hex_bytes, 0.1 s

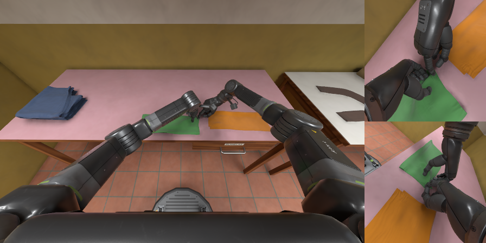R 161 580 483, 4 100 0, -100 4 0, 0, tips 33 78 95, 29 109 122, 5 40 64, -10 37 59, -22 38 55. L 67 575 462, -3 99 -13, -21 -13 -97, 26, tips 14 -27 124, 21 -67 125, 4 -67 125, -13 -68 122, -28 -70 109. Base. Head 0 52. Camera 1413, 0 80 61, 100 0 0

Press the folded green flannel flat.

800800800800800800FFF800800800800800800800800800800800800800800800805808802800800800BB4800800800800800800800800800800800800800800800800800800800800
